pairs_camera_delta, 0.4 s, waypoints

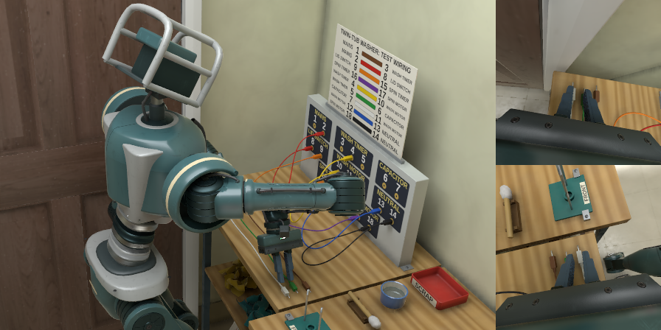R 100 297 1712, 15 99 4, -92 16 -37, 17. L -128 39 2145, 0 37 93, 94 -31 12, 20. Base. Camera 1149, 5 -87 -49

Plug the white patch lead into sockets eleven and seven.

R: position x=-1 y=+29 z=+16 rotation rx=+0.0 ry=-0.4 rz=-0.2 | L: position x=-1 y=+29 z=+15 | base forward=+0 left=+0 turn_left=+0.0
